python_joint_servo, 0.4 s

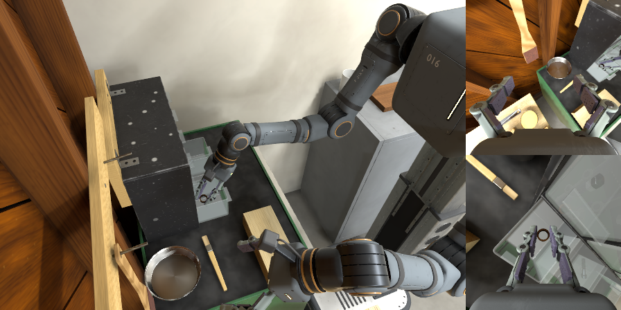R joints 22 -4 80 3 -72 136, 650 -166 74, 50 12 -86, 63 -73 27, 24. L joints 33 15 97 41 -80 155, 678 193 319, 69 -43 -59, -55 -84 -2, 106. Torso joints 933. Camera 750 421 894, -21 -65 -73, -95 32 -1
right.servo_j([0.393, -0.062, 1.396, 0.057, -1.263, 2.366])
right.gripper.move(0.024)
left.servo_j([0.575, 0.264, 1.697, 0.709, -1.404, 2.714])
left.gripper.move(0.106)
torso.move(0.933)

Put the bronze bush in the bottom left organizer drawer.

right.servo_j([0.432, -0.067, 1.234, 0.052, -1.130, 2.361])
right.gripper.move(0.034)
left.servo_j([0.574, 0.265, 1.698, 0.711, -1.404, 2.714])
